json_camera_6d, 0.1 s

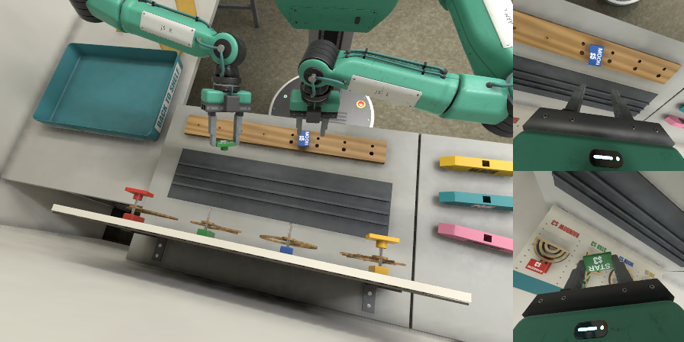R -80 -77 714, -8 94 34, 90 -9 44, 51. L 145 -108 757, 9 54 84, 99 8 -15, 50. Base. Camera 837, -14 -32 -94
{"right": {"position": [-0.080, -0.077, 0.714], "rotation": [-0.437, -0.337, 0.834, 0.896, -0.086, 0.435], "gripper": 0.051}, "left": {"position": [0.145, -0.108, 0.757], "rotation": [0.146, -0.841, 0.521, 0.985, 0.077, -0.151], "gripper": 0.050}, "base": [0.000, 0.000, 0.000]}

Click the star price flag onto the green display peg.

{"right": {"position": [-0.079, -0.063, 0.691], "rotation": [-0.334, -0.247, 0.910, 0.937, 0.016, 0.348], "gripper": 0.041}, "left": {"position": [0.139, -0.118, 0.781], "rotation": [0.120, -0.915, 0.386, 0.986, 0.063, -0.157], "gripper": 0.050}, "base": [0.000, 0.000, 0.000]}
